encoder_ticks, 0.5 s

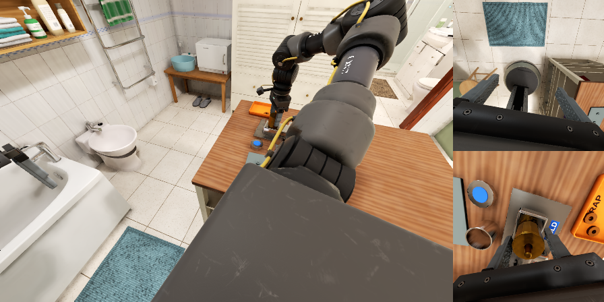R joints 16 115 -49 92 -58 23 47, 236 -737 86, 0 0 -100, 61 -79 0, 60. L joints 151 -6 -135 100 -26 52 -158, 457 10 285, 0 0 -100, 0 -100 0, 110. Torso joints 705. Base. Head -59 46. Camera 92 -70 542, 36 -60 -72, -86 -52 0
2229,3355,1489,3097,1391,2307,2587,60,3766,1975,513,3187,1749,2635,251,110,705,0,0,2048,1378,2570

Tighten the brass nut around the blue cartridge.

2124,3404,1476,3117,1525,2348,1947,60,3765,1975,513,3187,1749,2635,250,110,705,0,0,2048,1378,2570
